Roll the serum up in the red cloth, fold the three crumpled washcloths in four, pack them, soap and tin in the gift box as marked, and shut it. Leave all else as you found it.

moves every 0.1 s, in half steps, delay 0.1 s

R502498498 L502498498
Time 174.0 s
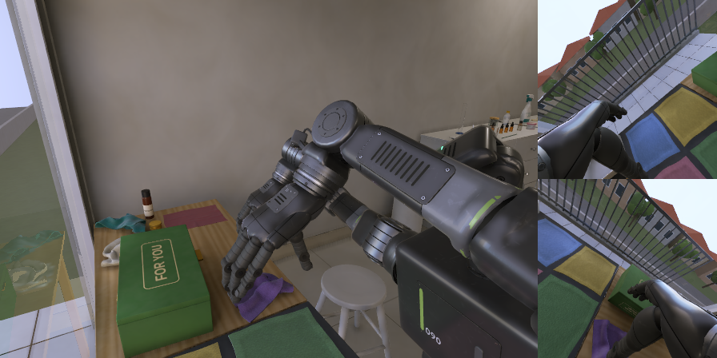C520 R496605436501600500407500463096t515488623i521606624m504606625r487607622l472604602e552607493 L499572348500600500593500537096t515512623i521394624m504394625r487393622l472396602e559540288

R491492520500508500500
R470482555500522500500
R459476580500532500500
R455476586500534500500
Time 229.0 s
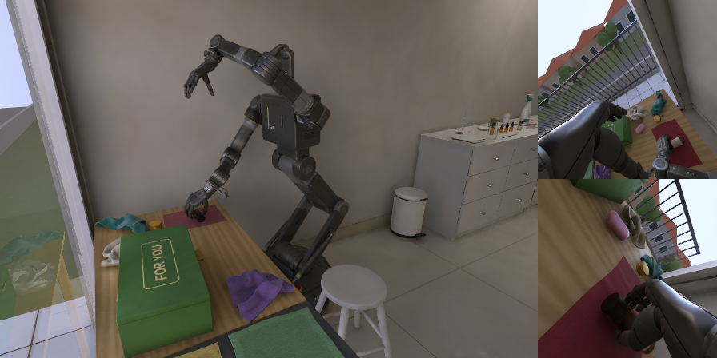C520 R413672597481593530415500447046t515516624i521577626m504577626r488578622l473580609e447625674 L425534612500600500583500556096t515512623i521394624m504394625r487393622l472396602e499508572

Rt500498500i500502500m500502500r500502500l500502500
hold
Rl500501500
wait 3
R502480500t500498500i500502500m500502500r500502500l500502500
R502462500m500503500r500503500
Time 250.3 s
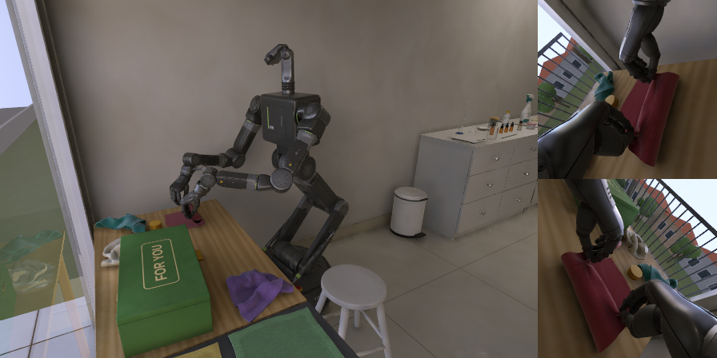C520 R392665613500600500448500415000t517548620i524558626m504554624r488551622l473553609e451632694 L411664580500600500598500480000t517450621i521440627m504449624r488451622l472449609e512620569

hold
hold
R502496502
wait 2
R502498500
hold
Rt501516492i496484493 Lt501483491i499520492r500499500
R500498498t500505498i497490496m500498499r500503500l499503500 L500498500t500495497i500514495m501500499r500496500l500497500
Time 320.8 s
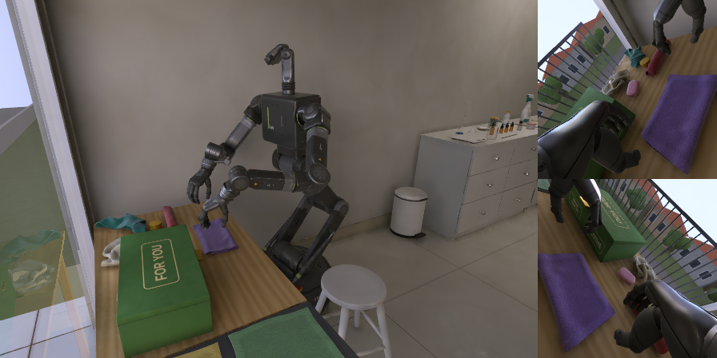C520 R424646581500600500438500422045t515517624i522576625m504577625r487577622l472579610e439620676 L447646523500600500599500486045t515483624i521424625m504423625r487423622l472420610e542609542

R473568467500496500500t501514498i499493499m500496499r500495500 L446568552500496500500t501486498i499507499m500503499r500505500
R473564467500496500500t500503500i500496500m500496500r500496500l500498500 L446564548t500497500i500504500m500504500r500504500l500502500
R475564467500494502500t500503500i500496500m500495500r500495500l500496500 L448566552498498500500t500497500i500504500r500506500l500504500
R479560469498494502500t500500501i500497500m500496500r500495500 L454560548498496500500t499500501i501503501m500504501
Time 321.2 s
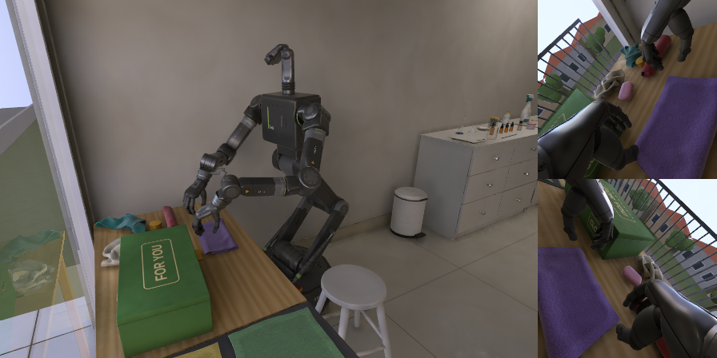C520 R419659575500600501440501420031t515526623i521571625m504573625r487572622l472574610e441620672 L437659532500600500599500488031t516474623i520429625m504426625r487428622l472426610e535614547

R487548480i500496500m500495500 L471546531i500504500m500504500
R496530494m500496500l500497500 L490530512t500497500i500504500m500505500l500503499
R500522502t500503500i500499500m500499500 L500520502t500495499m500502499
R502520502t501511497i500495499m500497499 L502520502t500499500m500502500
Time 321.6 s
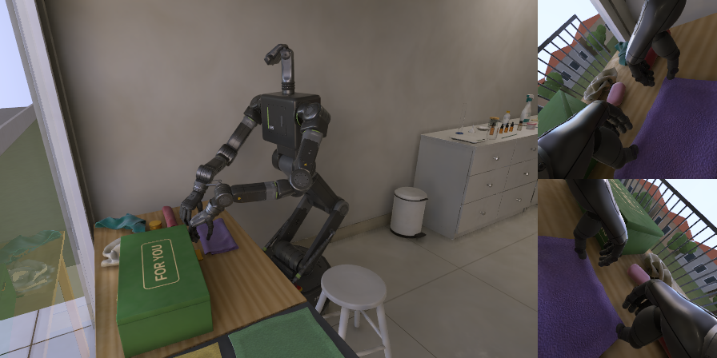C520 R415670570500600501442500418027t515526624i521567625m504567625r487567622l472570610e443620668 L430670538501600500599499489026t515473624i521433625m504432625r487433622l472430609e529617553

R500522502t499500500i500501500m500499500 L500520502t500496500i500502500
R500520502t500505499i500497500m500497500 L500520502t501491498i500505499m500503500
Rt499495502i500501501m500500501 L500510502t500499500i500501500m499500500r500502500l500503500
R500502502t500501500i500499500m500499500r500495500l501495500 L502504502t500503500i500498500m500500501r500500499l500500501
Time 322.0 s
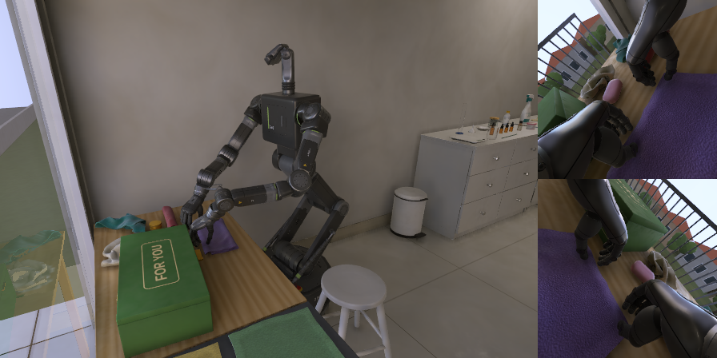C520 R416674570500600500442500418020t515531623i521566625m504565625r487567622l472569610e444621668 L430674538500600500599500489018t515468623i521437625m504434625r487433622l472431609e528618554

Rt500498501m500499500r500498500l501498500 Lt500504501i500499500m500501500r500502500l500502500
Rt500499500r500495500l500494500 Lt500500501i500501500r500505500l501505500
Rt500504499i500497499m500498499r500497500 Lt501495499i500504499m500502499
Rt500499500i500501500m501500500r500499500l500499500 Lt501490498i500506499m500503499
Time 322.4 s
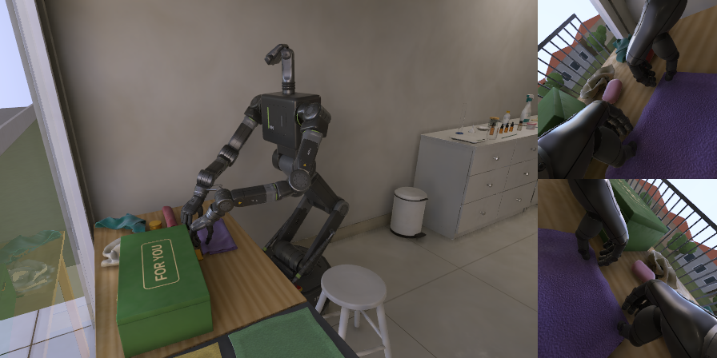C520 R416674570500600500442500418019t515530624i521565625m504564625r487563622l472565610e444620667 L430674538500600500599500489018t515468623i521436625m504435625r487437622l472435609e528618554

Rt500503500i500499500m500499500r500499500l500499499 Lr500502500l500502500
Rt500498501i500501501r500501500l500502500 Lt501488496i500506498m500504499
Rt500500501i500498501m500498500r500501500l500501500 Li500505499r500502500l500502500
Rt500503500i500499500r500498500l500499500 Lt501495498r500502500l500502500
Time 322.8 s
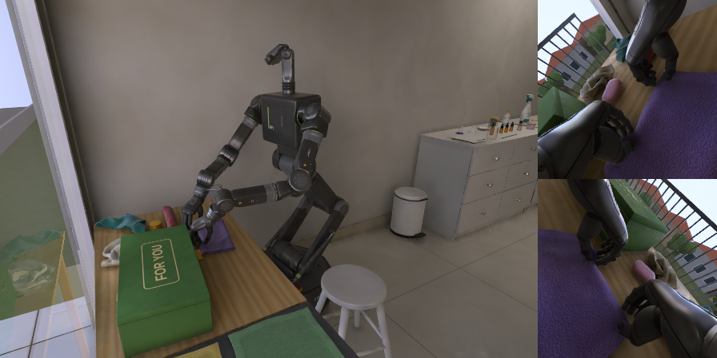C520 R416674570500600500442500418018t515531624i521565625m504563625r487562622l472564609e444620667 L430674538500600500599500489004t516459621i521441624m504438624r487440622l473438609e528618554

Rt501513496i500494498m500496499l500497500 Lt500498500i500502500
Rt502523492i500489496m500494498r500496500l500496500 Lt501493498i500505498m500503499r500502500l500502500
Rm500494498
Rt502517493i500491497m500494498 Lt502486494i499510497m500505499
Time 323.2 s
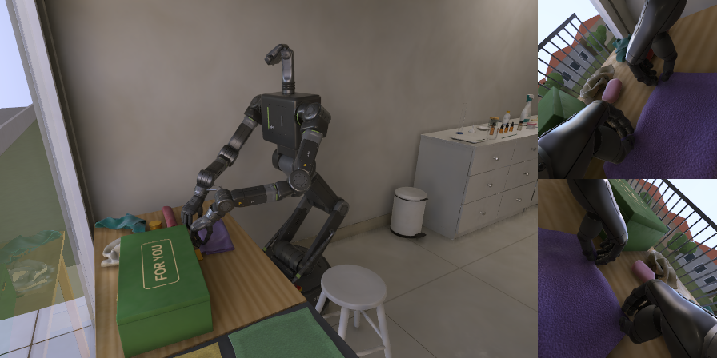C520 R416675570500600500442500418000t516546619i521557623m504558624r487559622l472561609e444621667 L430674538500600500599500489002t516458621i521442624m504439624r487442622l473440609e528618554

Ri500492498m500496499r500498500l500498500 Lt501486494r500501500l500501500
Rt502512494i499490497m500496499r500498500l500498500 Lt502482492i499512496m501505499
Rt502512494i499489496m500496499r500497500l500497500 Lt502482492i500514495m501505498r500502500l500502500
Rt503513494i499488496m500496499r500497500 Li500512495m500505498r500502500l500502500
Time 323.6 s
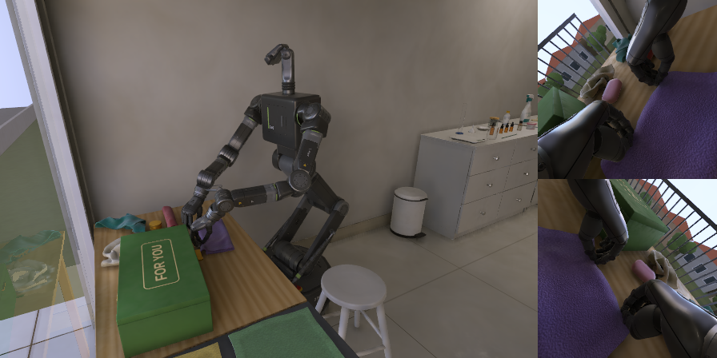C520 R415675570500600500442500418000t515550618i521557624m504554623r487557622l472559609e444621667 L430675538500600500599500489000t516449618i521444624m504444623r487443622l473441609e528618554

Rt503513494m500496499l500498500 Li499513495m500504499r500503500l500503500
Rt503513494r500498500l501498500 Lm500504499
Rt503514493i499487495m501495499r500498500l501498500 Lt503488494m500504499
Rt500489506i500501501m500502502r500497500l500497500 Lt500513506i500499501m500498502r500503500l500502500
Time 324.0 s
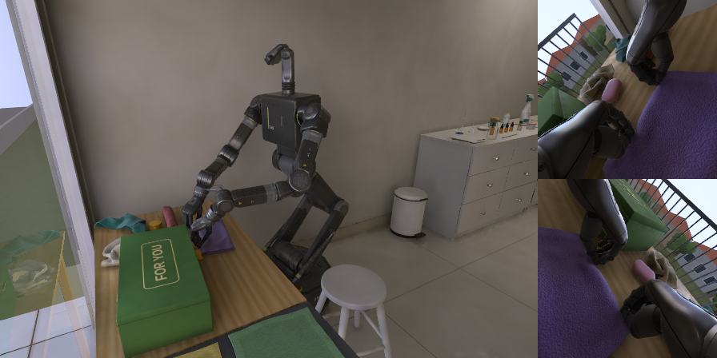C520 R415675570499600500442500418000t515551619i521557624m504553623r487554622l472556609e444621668 L430675538500600500599500489000t515449618i521444624m504445623r487446622l472444609e528618554

Rt500491506i500498501m500499502r500494500l500494500 Lt500510506i500502501m500501502r500506500l500504500
R502492502t499493505m500498502r500494500 L502492502m500502502l500504500
R506480504t500499502i500496500m500496500l500495500e490496504 L506480504t500504503i500504500m500503501r500505500l500505500
R508470506t500503500i500495500m500495500 L508472504t500501502i500506500m500504500
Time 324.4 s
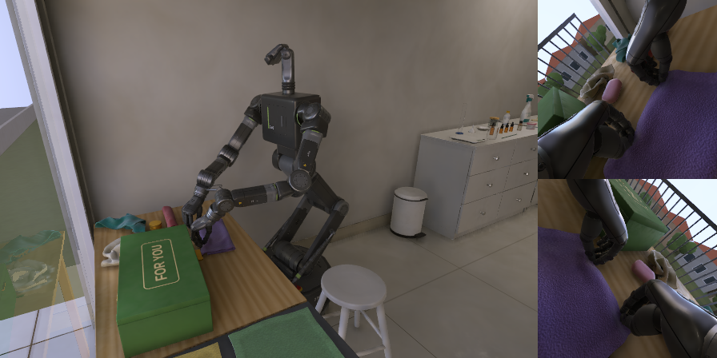C520 R416674570500600500442500418000t515543624i521556626m504552626r487548622l472551610e444620668 L431674538501600500599499489000t515456623i521445626m504446625r487452622l472448609e529618554

R510464506t500505500i500495500m500495500 L508464506t501498501i500506500m500505500
R510464506i500494499 L510464506t501496500i500507499m500505500
R508468506i500493498 L508466506t501494499m500503499
R506480504t500504499i500497499m500500499r500502500l500501500 L504478506t502485494i499510496m501504497
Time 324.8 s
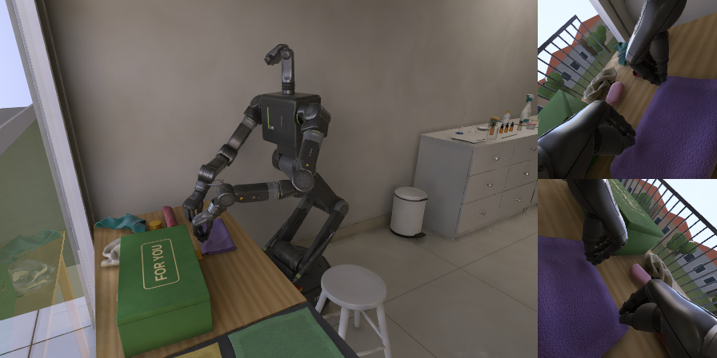C520 R418667571499600500442500418000t515543626i521553626m504549627r487547622l472549610e442620670 L433667539500600499599500489000t514458625i521449626m504451626r487453622l472451609e532617552

Rt500501498m500501498r500504500l500504500 Lt503473489i498515494m501507496
R500498502t500501499 Lt501499499i499500500m500499500r500496500l500496500
Lt502497499i500501500
Rt502517493i498490496m500496498 Lt502499499i501499500
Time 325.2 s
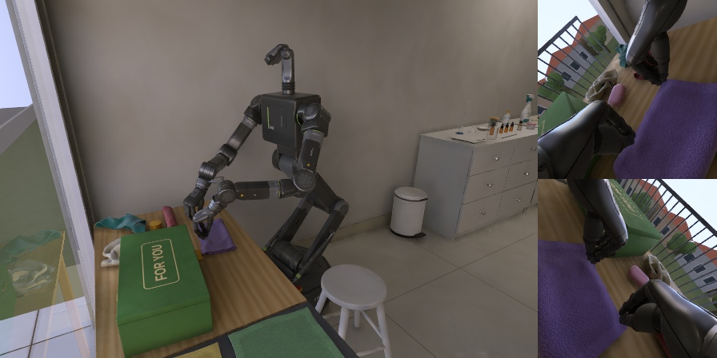C520 R418666571500600500442500418000t515542625i522552626m504550625r487550622l472552610e442620670 L433666539500600500599500489000t513458625i520450626m504450626r487452622l472449609e532617552

Rt501511496i499493498m500498499 Lt501496498i501501499
Rt500504498i499497499m500499500 Lt501498499
Rt501502499i500497499 Lt501497499
Rt501501499 Lt501497499i500499500
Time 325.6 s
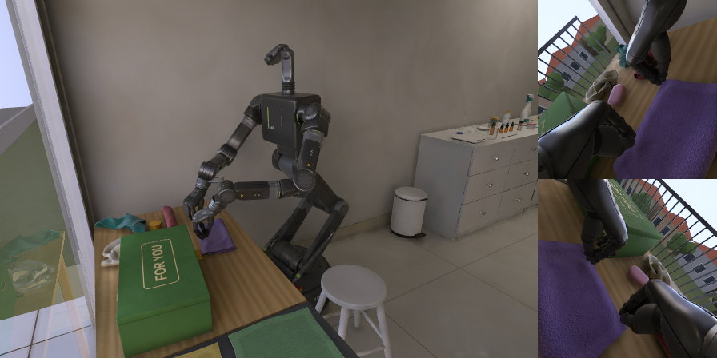C520 R418666571500600500442500418000t514543624i521552626m504550625r487551622l472553610e442620670 L433665539500600500599500489000t514459625i521451625m504450625r487450622l472447609e532617552

Rt501503499 Lt501497499i500498500
hold
Rt501504499
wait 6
Rt500504499
hold
hold
hold
hold
hold
Lt500497499
Li501497501
hold
Li501498500
Lt501497499
hold
hold
Li500498500
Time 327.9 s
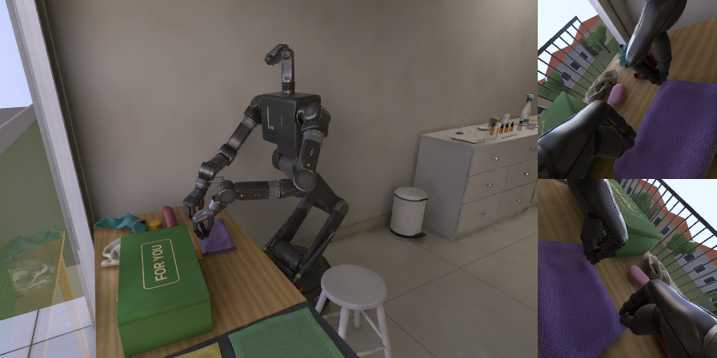C520 R418666571500600500442500418000t515542625i521552626m504550625r487551622l472553610e442620670 L433666539500600500599500489000t513459624i522451625m504450625r487450622l472447609e532617552

Lm500501499
hold
hold
Rt501503499
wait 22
R500498502500496500500 L502498502500502500500
R500498504500490500500t500503499i500498499m500501500l501501500 L502498500500504500500t501498499i501497501r500499500
R500500504500488500500t500497500i500503500m500505500r500505500l500505500 L502500500500506500500t501503499i501492501m500495500r500495500l500495500
R502500504498488500500t500498500i500502500m500503500r500503500l500503500 L500500500500506500500t500502500i501494501m500497501r500497500l500497500
R502500504498490500500t500492500i500507500m500507501r500507499l500505500 L500500500500506500500t500508500i500490500m500492500r500493499l500494500
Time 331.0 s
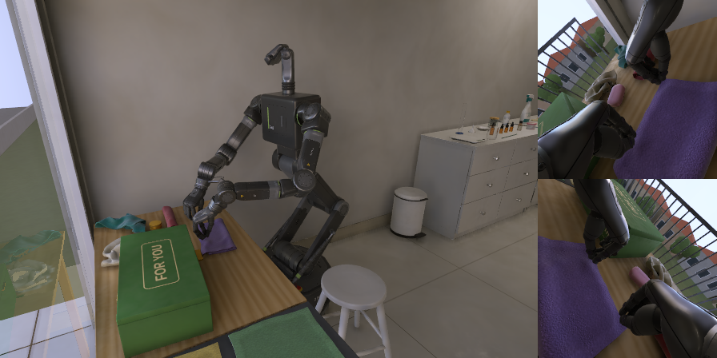C520 R418666571499600500448500415000t514541624i521553626m504552625r487553622l472555610e441620671 L433666539501600500599499486000t514460624i522449626m504448625r487447622l472445609e532617551

R500500504500490500500t500497500i500502500m500502500r500502500l500502500 L502500500500506500500t500503500i500493500m500497500r500497500l500498500
R500500502500488500500t501493500i500506500m500507500r500507500l500506500 L502500500500504500500t501507500i500490499m500492500r500492500l500493500
R500500502500488500500t501499500i500501500m500502500r500502500l500503500 L502500500500504500500t501502500i500497499m500498500r500497500l500497500
R500500504500488500500t501494500i500506500m500507500r500507500l501506500 L502500500500506500500t501507500i499493499m500493500r500493500l500492500
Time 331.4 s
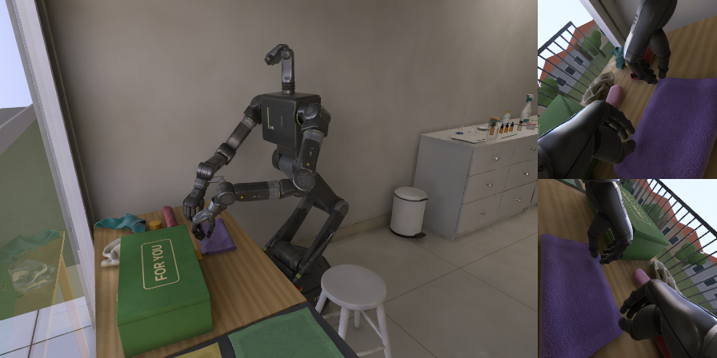C520 R418666572499600500455500411008t515535624i521558626m504558625r487559622l472560610e440619672 L433666538500600500598500482011t514466624i522440626m504441625r487441622l472439609e531616551

R500500504500488500500t500499500i500501500m500502500r500501500l500502500 L502500500500506500500t500503500i499498500m500497500r500497500l500496500
R500500504500490500500t500493500i500507500m500507500r500506500l500507500 L502500500500506502500t500508500i499492500m500492500r500492500l500492500
R500500502498490498500t500499500i500501500m500501500r500501500l500502500 L502500500500506502500t500502500i500498500m500496500r500497500l500497500
R500500502498488498500t500493500i500507500m500506500r500506500l500507500 L502500498498506500500t501507501i500493500m500492500r500492500l501492500
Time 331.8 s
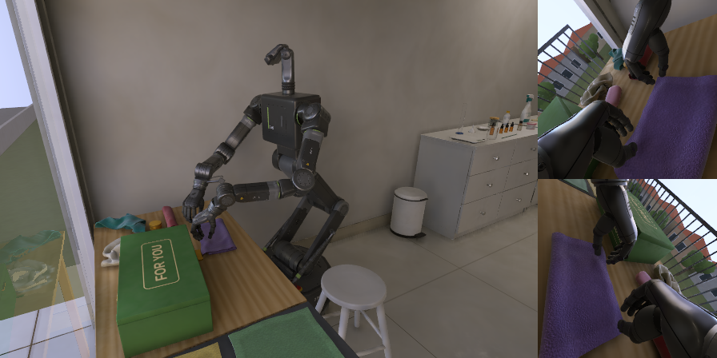C520 R418667572500600500462500407017t515531625i521563626m504563625r487563622l472565610e438618672 L434667538500600500598500478023t514472624i521434625m504435625r487434622l472432609e531616551

R500500504500488500500t500490500i500510500m500510500r500510500l500509500 L500500500t501508500i500492500m500492500r500492500l501492500
R500508504t500489500i500510500l500510500 L500508502500502500500
R500518502m500507500r500507500 L502516502t500504500l500496500
R502522502 L502520502i500499500
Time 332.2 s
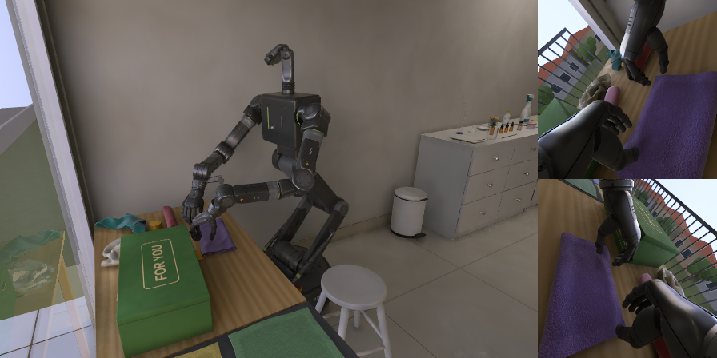C520 R418669572500600500468500405037t515521625i521573626m504573626r487573622l472575610e438618673 L434669537500600500597500476039t515480624i521426625m504427625r487426622l473424609e530616551

R502520502 L500522502
R502522502 L500522502
R500520502 L500520502
R500512502
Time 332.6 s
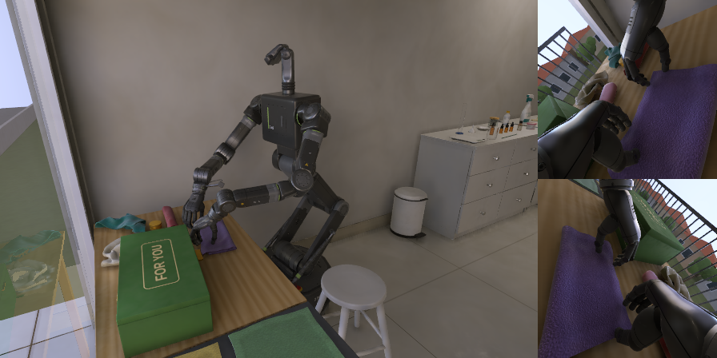C520 R418674572500600500469500405040t515519624i521574626m504574625r487574622l472576610e440619672 L434674537500600500597500475040t515481624i521426625m504426625r487425622l473423609e529617553

L502506502
hold
Rt500501500i500498500m500499500r500498500l500499500 Lt500497500i500502500m500502500r500502500l500502500
R500504502t500506499i500496499m500498499r500493500l500493500 L500506502t501494500m500501500r500506500l500506500
R500504500t501510499i500494499m500497500 Lt501488498i500505499m500503499
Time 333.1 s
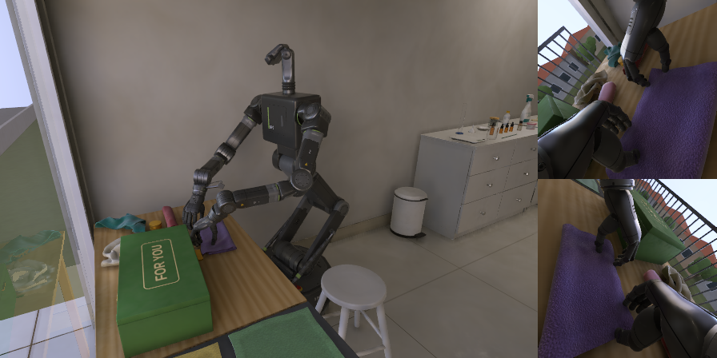C520 R418674572500600500469500405040t515519624i521573626m504574625r487574622l472576610e440619672 L434674537500600500597500476039t515481624i521427625m504427625r487426622l473424609e529617553

Lt501483497i500507499m500503499l500505500
Rt501508499m500498500r500498500 Lt501486497r500502500
Rt501507499i499496499m500497499r500498500l500498499 Lt501490498i500505499m500503500r500502500l500503500
Rt500507499r500497500l500497499 L500504502t501494499i500504499m500503500r500503500l500503500
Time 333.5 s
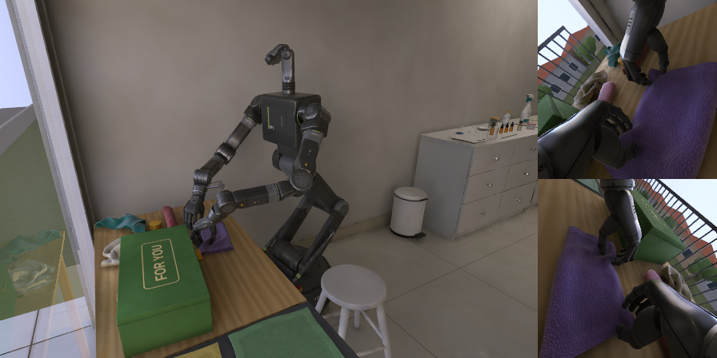C520 R418674572500600500469500405028t515527623i521568625m504571625r487567622l472570610e440619671 L433674537500600500597500476021t515467622i521433624m504430624r487432622l473430609e529617553

Rt500504500 L500502502t500498500i500503500r500503500l500503500
R500502500t500508499i500496500m500497500r500498500l500498500 L500502502t501496500i500504500m500503500r500503500l500503500
Rt501509498i500495500m500497500r500498500 L500502502r500503500
R498502500t501515495i500491498m500495499r500498500l500498500 Lt501490497i499507498m500505499r500503500l500503500
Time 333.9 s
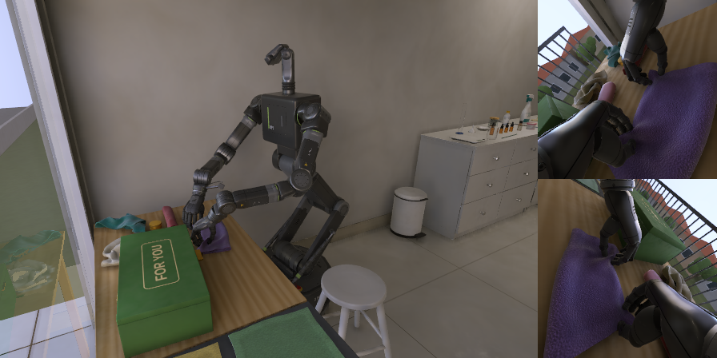C520 R418674571500600500469500405019t515532623i520564624m504568624r487564622l472566609e440619671 L433674537500600500597500476015t516465622i521436624m504433624r487435622l472433609e529617553

R498502500t501512496i500492498m500495499r500497500l500497500 L498502502t501492498i499506499r500503500l500503500
Rt501511497i500493498m500495499r500497500l500496500 Lt501488496i499508498m500505499
R500500500t501506499i500495499m500496500r500497500 Lt501491497m500504500r500502500l500502500
Rt501507498i500494499m501496500r500497500l500497500 L500502502t501488496i500508498m500504500r500502500l500502500
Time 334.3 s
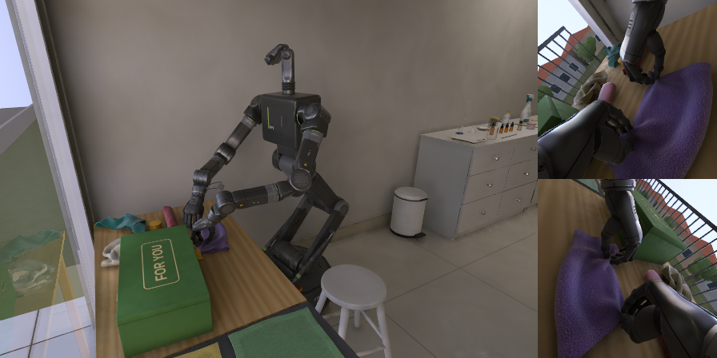C520 R418675571500600500468500405000t516545619i521557623m504562624r487561622l472563609e440619671 L433674538500600500597500476006t516459621i520440624m504438623r487438622l472437609e528617553

R500498500t501506498i500494499m501496499r500497500l500497500 Lt501486494i500509497m501505499r500503500l500502500
Rt500505498i500495499m500496499r500497500l500497500 L498502502t501487495i500509498l500502500
R500500500t500501500i500497499r500497500l500497500 Lt501489496i500508498r500503500l500502500
Rt500498501i500499500m500497500r500497500l500497500 Lt500491497i500507499l500502500
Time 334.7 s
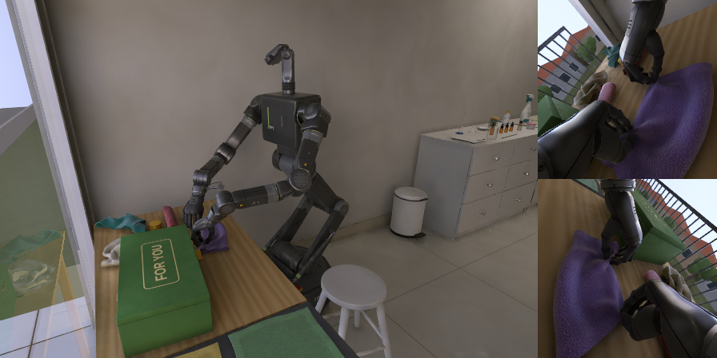C520 R418675571500600500468500405000t516546620i521555623m504560624r487558622l472559609e440619670 L432674537500600500597500476004t517459621i521441624m504440624r487441622l472439609e528617553

Rt500496502i500500501m500499500 Lt500492498m500503500r500502500l500502500
Ri500499500m500499500 Lt500491497
R500500502t500500501i500498500m500498500r500499500 Lt500489496i499508497m500504499r500502500l500502500
R500500500t500504499i500496498m500497499r500499500l501499500 Lt501485494i499510496m500505498
Rt501511496i499492497m500495498 L500502504t501481492i499512496m500506498
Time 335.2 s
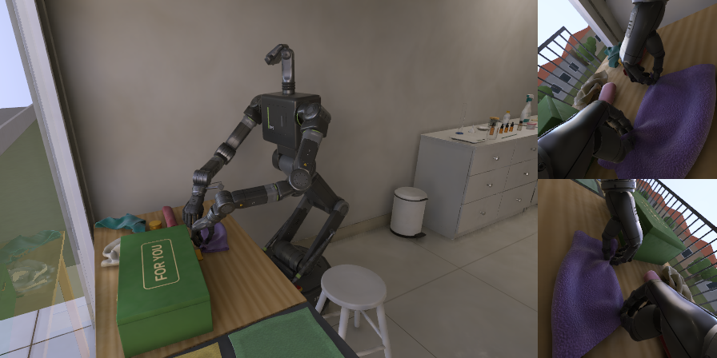C520 R418674571500600500468500405000t516544621i521555624m504559625r487555622l472557609e440618670 L432674538500600500597500476004t517460622i521441625m504441624r487443622l472442609e528617553

Rr500498500l500498500 Lt502480491i500513496
Rt501509497i499494498 Li500513495m500506498
Rt502511495i500492497m501496499 Lt502478490i500514495m500507498r500501500l500501500
R498500500t503517491i499488495m501494498 L498504504t502477489i499515494m500508497r500502500l500502500
Rt503518491i499487495r500499500 Lt502476489
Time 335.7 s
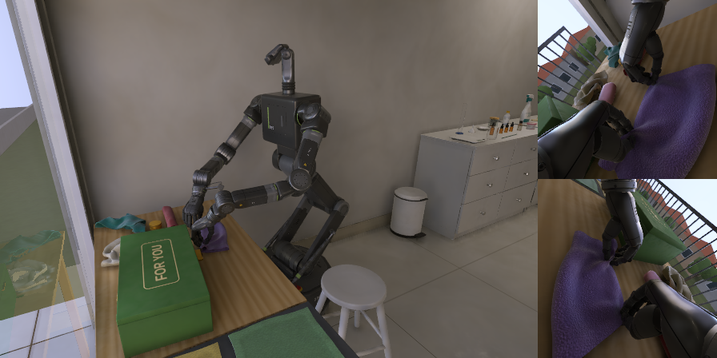C520 R418675570500600500468500405000t515547621i521554624m504556624r487553622l472555609e440618670 L432674538500600500597500476002t517459622i521442625m504442625r487445622l472443609e527617553

Rl500499500 Li499516494
Ri500486494 Li499516494
Rt504516492i500485494m500495498r500499500l500498500 Lr500501500
R502498502 L502502502m501508497l500501500
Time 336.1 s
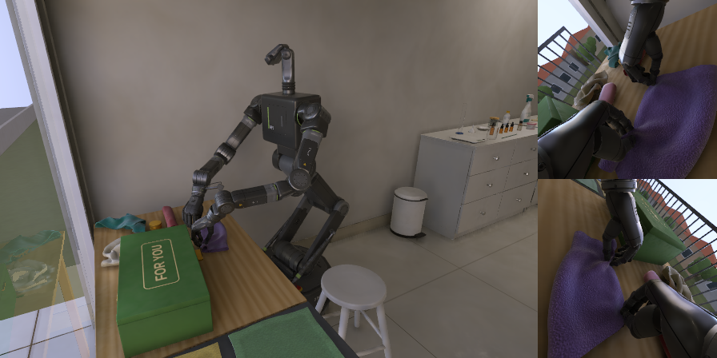C520 R418675570500600500468500405000t514550619i522554624m504554623r487552622l472554609e440618670 L432674538500600500597500476002t517459622i522442625m504442625r487446622l472444609e527617553

R504488504r500499500 L504492504t501475488
R508478504t504516492i497486494m500495498r500499500 L508482506r500501500
R508470506r500499500 L510472508i498517493
R510468506t501493505i498497501m500499502r500496500l501496500 L510468506m500509496
